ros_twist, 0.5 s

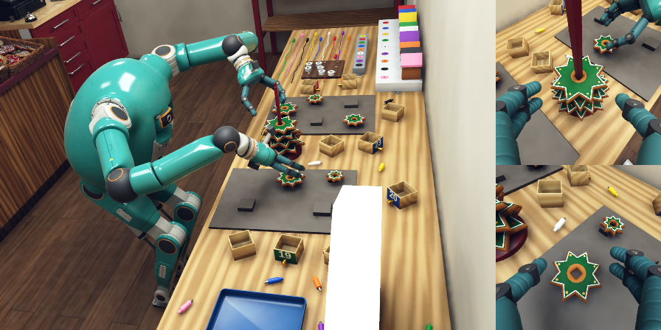R 659 -281 74, 56 48 -67, 71 -69 11, 79, tips 0 -49 145, 12 47 146, -12 48 146. L 560 -57 155, 53 -50 -68, -73 -67 -8, 93, tips 0 56 145, 12 -54 146, -12 -54 147. Base. Camera 920 -1399 866, -27 79 -56, 96 23 -14

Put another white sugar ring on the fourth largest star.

right_twist: {linear: {x: 0.000, y: 0.000, z: 0.000}, angular: {x: 0.00, y: 0.00, z: 0.00}}
right_gripper: {position: 0.079}
right_thumb: {thumb_x: 0.000, thumb_y: 0.000, thumb_z: 0.000}
right_index: {index_x: 0.000, index_y: 0.000, index_z: 0.000}
right_middle: {middle_x: 0.000, middle_y: 0.000, middle_z: 0.000}
left_twist: {linear: {x: -0.011, y: 0.012, z: 0.011}, angular: {x: 0.00, y: 0.00, z: 0.00}}
left_gripper: {position: 0.094}
left_thumb: {thumb_x: 0.000, thumb_y: 0.000, thumb_z: 0.000}
left_index: {index_x: 0.000, index_y: 0.000, index_z: 0.000}
left_middle: {middle_x: 0.000, middle_y: 0.000, middle_z: 0.000}
cmd_vel: {linear: {x: 0.000, y: 0.000}, angular: {z: 0.000}}
